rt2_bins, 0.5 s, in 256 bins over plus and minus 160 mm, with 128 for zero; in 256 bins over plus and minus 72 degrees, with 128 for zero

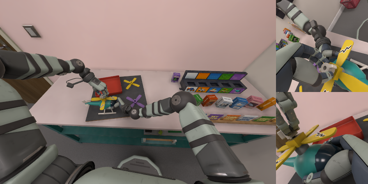R 450 255 73, -19 97 -18, 98 20 0, 66, tips 13 0 104, 18 77 106, 3 80 106, -10 76 102. L 447 273 156, -1 0 -100, 17 99 0, 14, tips 12 -25 104, 20 -52 104, 5 -52 104, -9 -35 49. Base. Head 8 49. Camera 132 14 591, 65 9 -76, 14 -99 0

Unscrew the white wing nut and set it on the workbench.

0 128 128 128 128 128 128 93 128 128 128 128 128 128 128 128 128 128 128 128 129 127 128 128 128 229 255 128 125 126 128 130 127 128 129 127 128 128 127 128 128 128 128 128
